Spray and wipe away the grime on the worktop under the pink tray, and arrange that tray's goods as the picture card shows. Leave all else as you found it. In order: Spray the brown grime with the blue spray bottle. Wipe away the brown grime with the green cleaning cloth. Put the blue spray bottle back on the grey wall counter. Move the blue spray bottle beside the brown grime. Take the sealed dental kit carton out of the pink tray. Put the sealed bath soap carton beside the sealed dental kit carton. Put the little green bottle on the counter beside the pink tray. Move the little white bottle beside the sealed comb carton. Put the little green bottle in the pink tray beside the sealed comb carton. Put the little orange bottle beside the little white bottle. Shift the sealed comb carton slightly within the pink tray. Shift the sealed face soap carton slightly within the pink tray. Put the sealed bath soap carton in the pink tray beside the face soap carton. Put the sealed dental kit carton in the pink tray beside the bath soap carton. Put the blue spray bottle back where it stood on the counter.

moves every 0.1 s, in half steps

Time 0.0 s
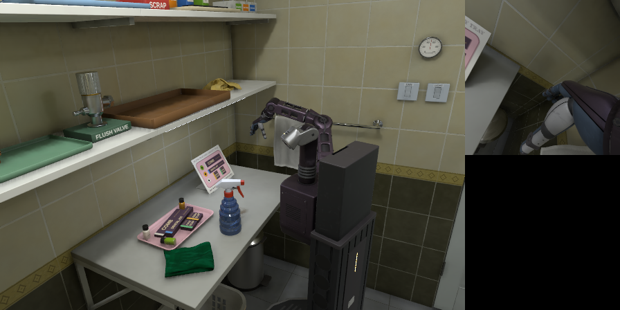C521 R527631659500600500430500572081t513490603i518589604m503590605r489590602l476588586e598607609

R499498497
R511488472506494508500
R528470433513484519500
R544456403520478528500e614542486
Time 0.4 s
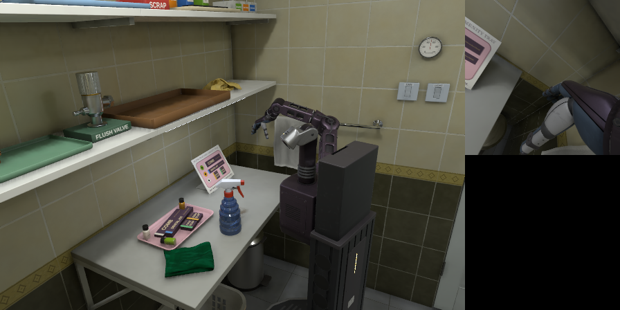C521 R530628651491599506426490566081t513490603i518589604m503590605r489590602l476588586e606608608

R549452394522476530500
R545454395522476530500
R544454397520476528500e575568489
R544454397520476528500e561574493
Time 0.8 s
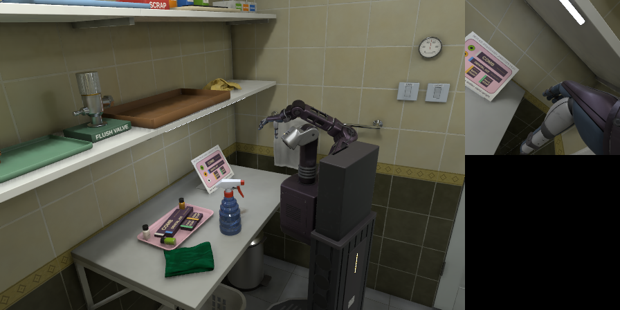C521 R539618630469593518421464550081t513490603i518589604m503590605r489590602l476588586e626620605

R545456399520476530500e551572491
R533468424516480522500
R517484461
hold
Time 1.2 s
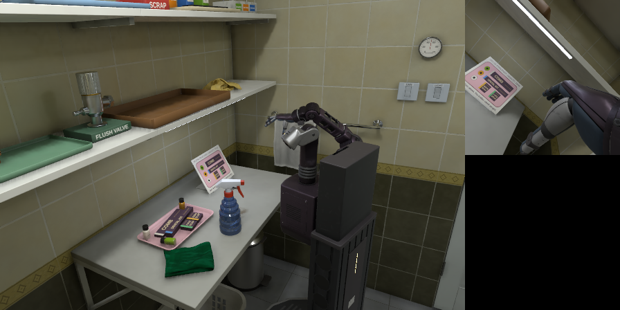C521 R545613618455586523422450537081t513490603i518589604m503590605r489590602l476588586e633630604

R496500499
hold
hold
R498492499e502496501
R498482499e502486501
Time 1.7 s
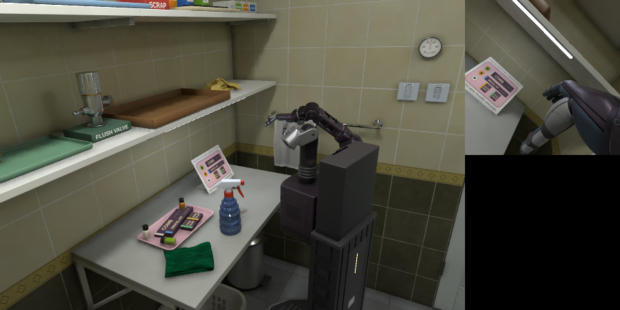C521 R545612618455587522422450538081t513490603i518589604m503590605r489590602l476588586e633630604

R499470497e502474501
R499460497e503462499
R499450497e500454500
R498444499e498450499
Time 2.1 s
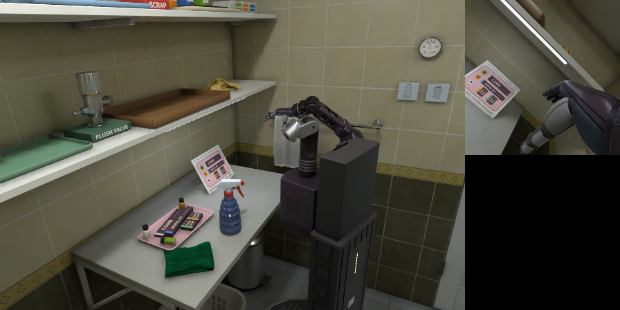C521 R545604618455587522422450538081t513490603i518589604m503590605r489590602l476588586e633622604

R498448499e498454499
R499458497e500462500
R499462497e502464501
R498460499e502462501
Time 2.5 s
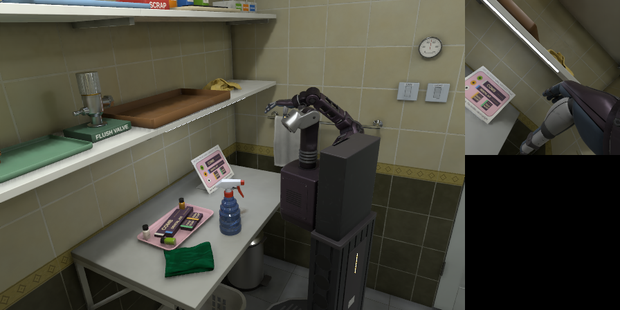C521 R545595618455587522422450538081t513490603i518589604m503590605r489590602l476588586e632613604

R498456499e502460501
R497454497e502458501
R497454497e503456499
R499458497e503460499
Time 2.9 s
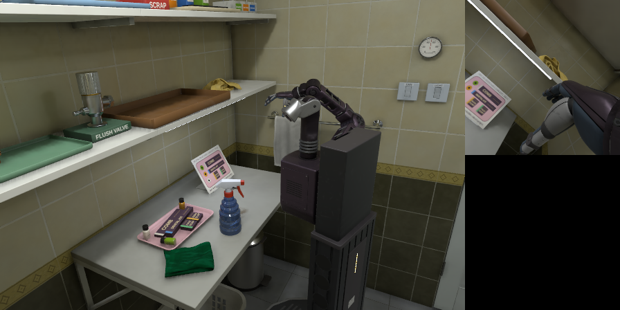C521 R545586618455587522422450538081t513490603i518589604m503590605r489590602l476588586e632604604

R498458499e503462499
R498462499e502466501
R498462499e502464501
R499458497e502460501
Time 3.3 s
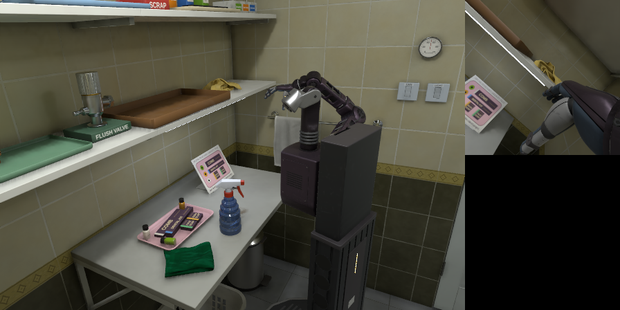C521 R545577618455587522422450538081t513490603i518589604m503590605r489590602l476588586e632595604

R499454497e503456499
R497456497e503458499
R496458499e503462499
R498466499e502468501
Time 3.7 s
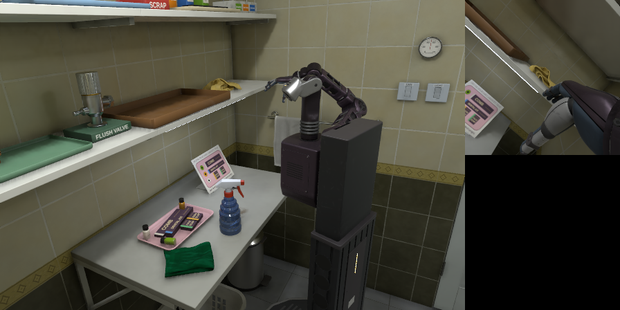C521 R545569618455587522422450538081t513490603i518589604m503590605r489590602l476588586e632586604

R498476499e506476500
hold
R499498497
hold
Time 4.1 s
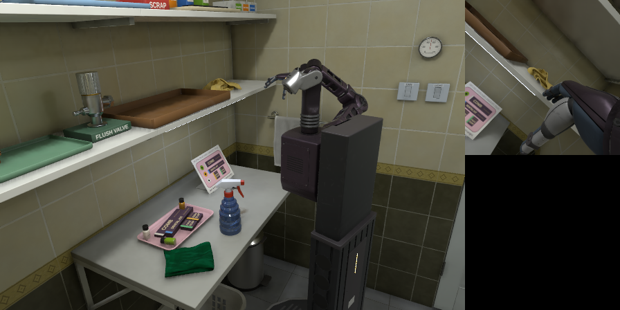C521 R545566618455587522422450538081t513490603i518589604m503590605r489590602l476588586e633583604

hold
hold
B499503504
B498509513
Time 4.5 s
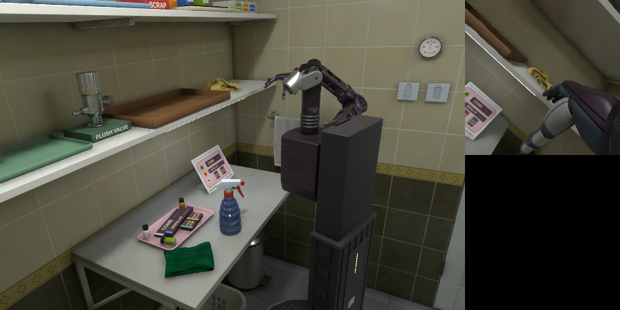C521 R544566618455587521422450537081t513490603i518589604m503590605r489590602l476588586e632583604

B496514521
B497513519
hold
B500501502
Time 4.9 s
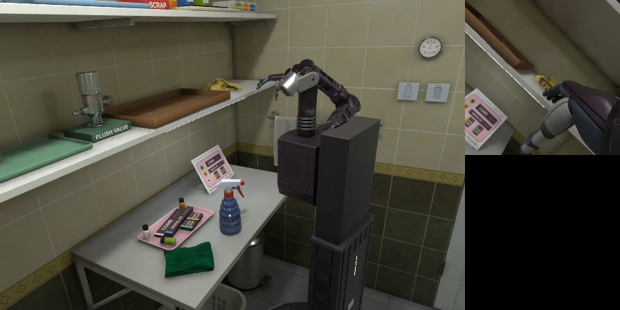C521 R535565612455587520420450533081t513490603i518589604m503590605r489590602l476588586e625583603

B499500502
B499502504
B499504506
B499505507
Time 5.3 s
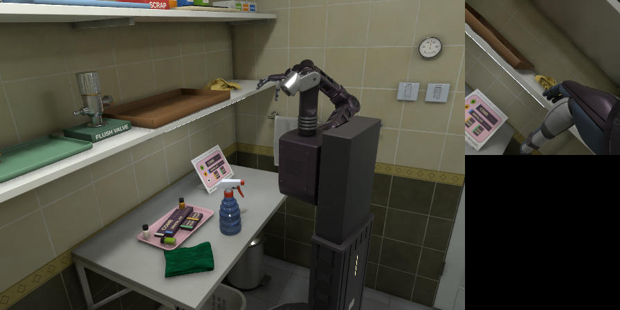C521 R535566612454587519420450533081t513490603i518589604m503590605r489590602l476588586e624583603

B498506509
B498507510
B498508511
B498508512
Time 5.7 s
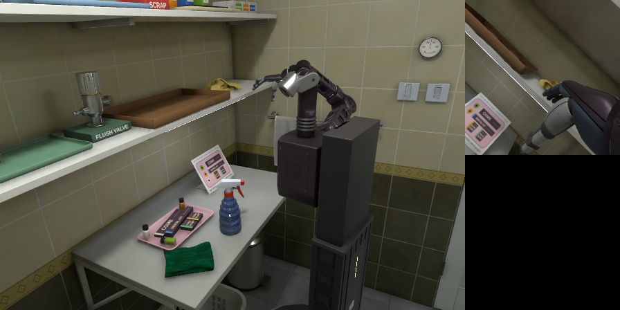C521 R530566608453587518419450530081t513490603i518589604m503590605r489590602l476588586e619583601

B498508513
B498509513
B497510514
B497510515
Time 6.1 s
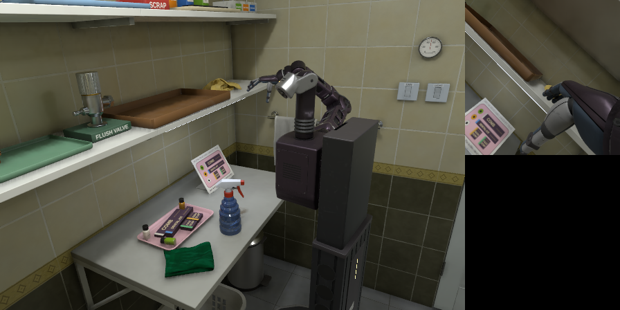C521 R523566602453587516417450527081t513490603i518589604m503590605r489590602l476588586e614583600

B497510516
B497511516
B497511516
B497511515
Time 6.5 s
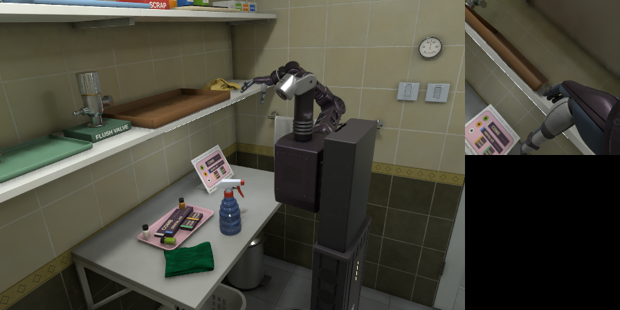C521 R516566596452587513416450523081t513490603i518589604m503590605r489590602l476588586e607583598

B497510515
B497510515
B498510515
B498509514
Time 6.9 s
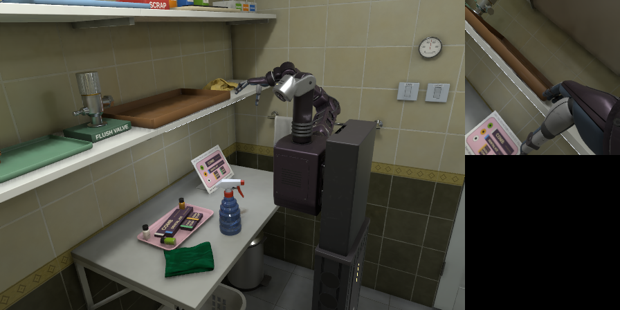C521 R510566589452587511415450519081t513490603i518589604m503590605r489590602l476588586e600583595

B498509513
B498508512
B498508511
B498507511
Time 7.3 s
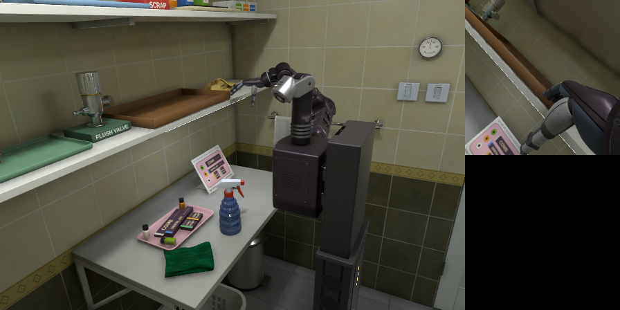C521 R505566584451587510415450516081t513490603i518589604m503590605r489590602l476588586e595583593

B498506509
B498505507
B499504506
B500503505
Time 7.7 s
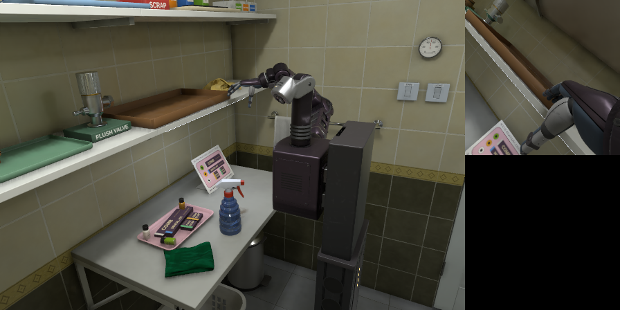C521 R503566581451587509414450514081t513490603i518589604m503590605r489590602l476588586e592583592

B500502503
hold
B500500501
hold
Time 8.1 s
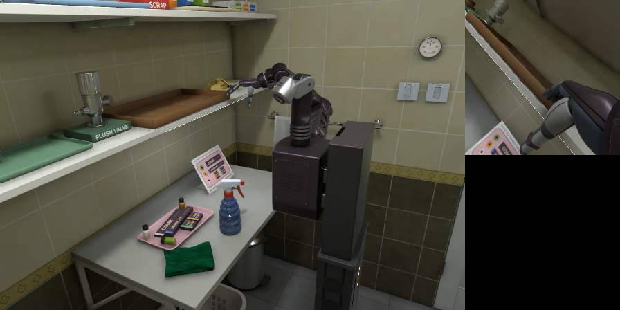C521 R502566580451587508414450514081t513490603i518589604m503590605r489590602l476588586e591583592

B499501501
B499501502
B500502502
B500502503
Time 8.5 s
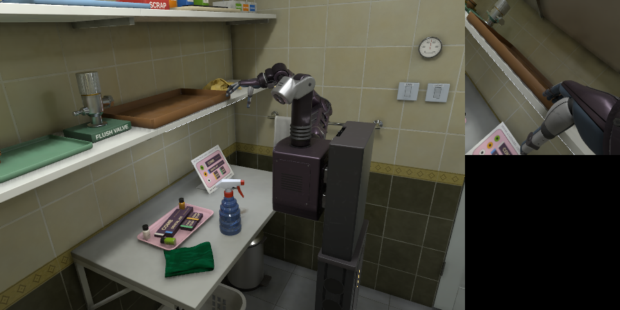C521 R501566579451587508414450513081t513490603i518589604m503590605r489590602l476588586e590583591

B499502503
B499502504
B499503504
B499503504
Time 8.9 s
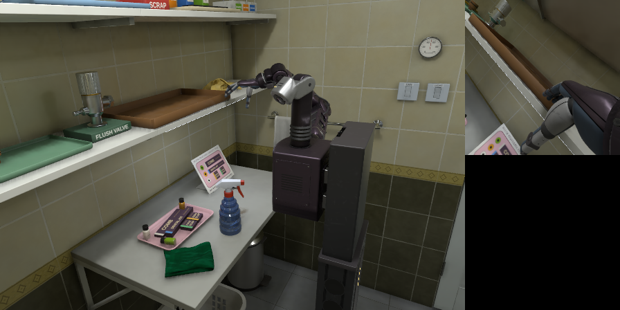C521 R500566578451587507414450512081t513490603i518589604m503590605r489590602l476588586e589583591

B499504505
B499504506
B499504506
B499504506
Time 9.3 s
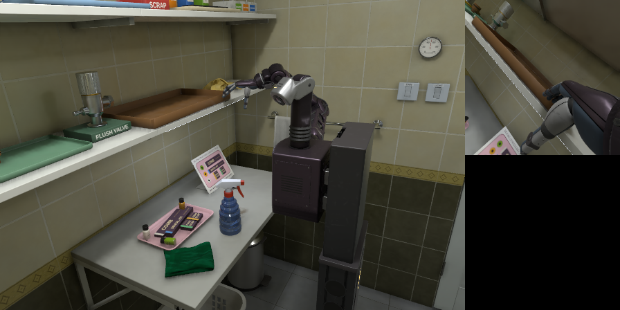C521 R498566575451587507414450511081t513490603i518589604m503590605r489590602l476588586e586583589

B499504506
B499505507
B499505507
B499505508
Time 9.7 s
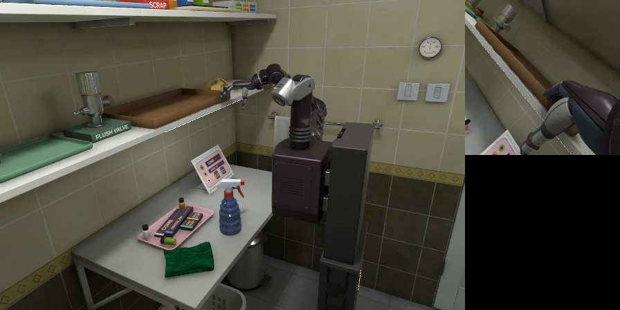C521 R495566572451587506414450509081t513490603i518589604m503590605r490589602l476588586e584583588

B499505508
B499505508
B498505508
B498505508
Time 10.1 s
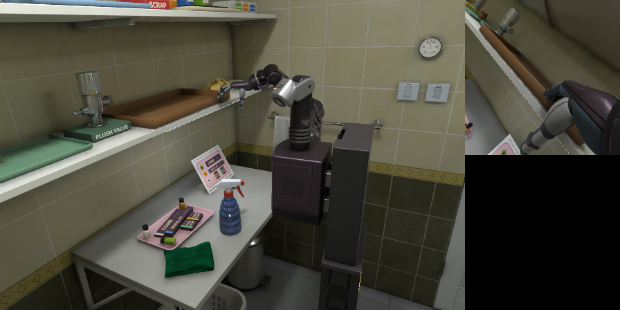C521 R492566568450587504414450507081t513490603i518589604m503590605r490589602l476588586e580583586

Rr500502500 B498506508
Rr500501500 B499506508
B499505508
B499505508
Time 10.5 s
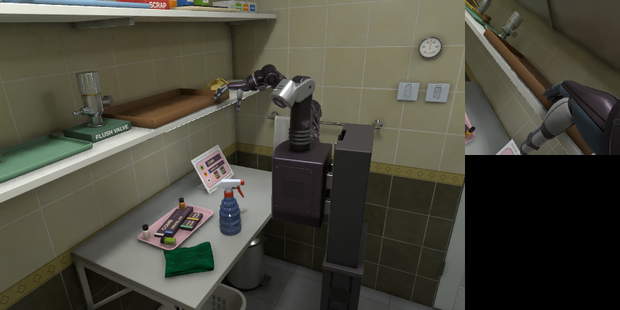C521 R490565564450587504413450505081t513490603i518589604m503590605r490590603l476588586e577583585

Rr500501499 B499505508
B499505507
B498505507
B498505508
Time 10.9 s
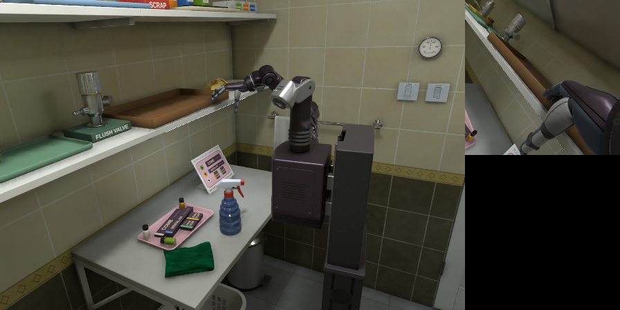C521 R487566560450587502413450503081t513490603i518589604m503590605r490590602l476588586e574583583

B499505508
B499505507
B499505506
B499504506
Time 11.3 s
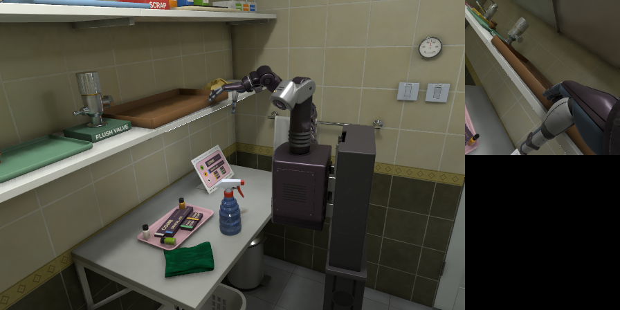C521 R485566557450587501413450501081t513490603i518589604m503590605r490590602l476588586e572583581

Rr500501500 B499504506
B499504506
B499503505
B499503504
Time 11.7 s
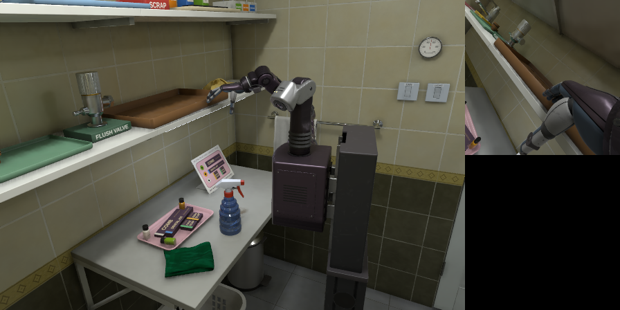C521 R483566554450587500413450500081t513490603i518589604m503590605r490590602l476588586e569583580

B499503504
B499503504
B500502503
B500502503
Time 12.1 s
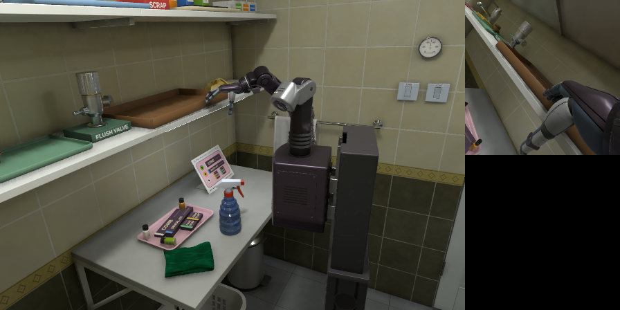C521 R482566552450587500413450499081t513490603i518589604m503590605r490590602l476588586e568583579

hold
B499501502
hold
hold
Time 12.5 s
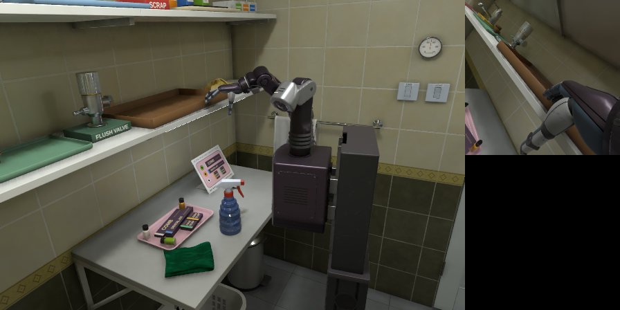C521 R482566552450587500413450499081t513490603i518589604m503590605r490590602l476588586e567583578

B500502503
B498508512
B495517525
B493525538
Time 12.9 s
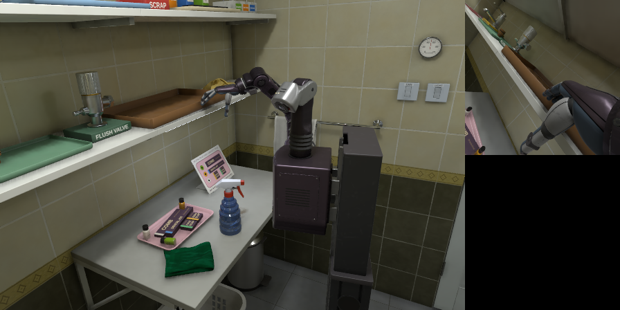C521 R479566547450587497413450496081t513490603i518589604m503590605r490590602l476588586e563583575

B491532548
R497500495500500500500 B488539557
R501500498 B486544565
B485547572
